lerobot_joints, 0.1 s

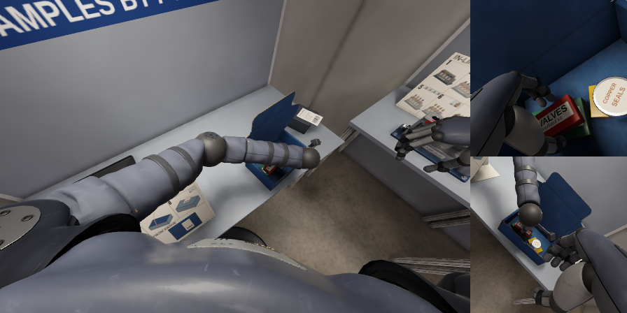R joints 52 106 -45 120 129 -66 -47, 358 -371 357, 0 0 -100, 50 87 0, 40, tips 15 19 124, 21 74 125, 4 74 125, -12 75 122, -27 77 109. L joints 60 -15 -97 61 37 -103 133, 479 -103 44, 0 0 -100, -61 -79 0, 52, tips 14 -13 125, 24 -80 126, 6 -80 126, -10 -41 64, -22 -40 58. Torso joints 754. Base. Camera 117 11 670, 51 8 -86, 16 -99 0
{"right_j1.pos": 52.5, "right_j2.pos": 105.6, "right_j3.pos": -44.6, "right_j4.pos": 119.5, "right_j5.pos": 128.7, "right_j6.pos": -66.1, "right_j7.pos": -46.9, "right_grip.pos": 42, "right_thumb_x.pos": 14.7, "right_thumb_y.pos": 19.1, "right_thumb_z.pos": 124.1, "right_index_x.pos": 20.9, "right_index_y.pos": 74.1, "right_index_z.pos": 125.0, "right_middle_x.pos": 4.0, "right_middle_y.pos": 74.2, "right_middle_z.pos": 125.2, "right_ring_x.pos": -12.5, "right_ring_y.pos": 74.7, "right_ring_z.pos": 121.9, "right_little_x.pos": -27.4, "right_little_y.pos": 77.3, "right_little_z.pos": 109.1, "left_j1.pos": 59.8, "left_j2.pos": -15.3, "left_j3.pos": -97.2, "left_j4.pos": 61.0, "left_j5.pos": 37.0, "left_j6.pos": -103.3, "left_j7.pos": 133.3, "left_grip.pos": 55, "left_thumb_x.pos": 14.5, "left_thumb_y.pos": -13.0, "left_thumb_z.pos": 124.6, "left_index_x.pos": 24.1, "left_index_y.pos": -80.4, "left_index_z.pos": 125.6, "left_middle_x.pos": 6.4, "left_middle_y.pos": -80.3, "left_middle_z.pos": 125.7, "left_ring_x.pos": -9.6, "left_ring_y.pos": -40.9, "left_ring_z.pos": 64.0, "left_little_x.pos": -21.8, "left_little_y.pos": -39.5, "left_little_z.pos": 57.7, "t1.pos": 754.0, "forward.pos": 0.0, "left.pos": 0.0, "turn_left.pos": 0.0}

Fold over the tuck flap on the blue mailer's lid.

{"right_j1.pos": 52.5, "right_j2.pos": 105.6, "right_j3.pos": -44.6, "right_j4.pos": 119.5, "right_j5.pos": 128.7, "right_j6.pos": -66.1, "right_j7.pos": -46.8, "right_grip.pos": 41, "right_thumb_x.pos": 14.2, "right_thumb_y.pos": 19.0, "right_thumb_z.pos": 124.1, "right_index_x.pos": 21.0, "right_index_y.pos": 74.2, "right_index_z.pos": 125.0, "right_middle_x.pos": 4.1, "right_middle_y.pos": 73.6, "right_middle_z.pos": 125.3, "right_ring_x.pos": -12.5, "right_ring_y.pos": 75.5, "right_ring_z.pos": 121.3, "right_little_x.pos": -27.5, "right_little_y.pos": 77.3, "right_little_z.pos": 109.1, "left_j1.pos": 60.4, "left_j2.pos": -15.0, "left_j3.pos": -96.7, "left_j4.pos": 62.0, "left_j5.pos": 37.3, "left_j6.pos": -104.2, "left_j7.pos": 133.3, "left_grip.pos": 55, "left_thumb_x.pos": 14.5, "left_thumb_y.pos": -13.1, "left_thumb_z.pos": 124.6, "left_index_x.pos": 24.0, "left_index_y.pos": -80.9, "left_index_z.pos": 125.6, "left_middle_x.pos": 6.3, "left_middle_y.pos": -80.3, "left_middle_z.pos": 125.6, "left_ring_x.pos": -9.6, "left_ring_y.pos": -41.0, "left_ring_z.pos": 65.8, "left_little_x.pos": -21.2, "left_little_y.pos": -39.5, "left_little_z.pos": 58.8, "t1.pos": 754.0, "forward.pos": 0.0, "left.pos": 0.0, "turn_left.pos": 0.0}
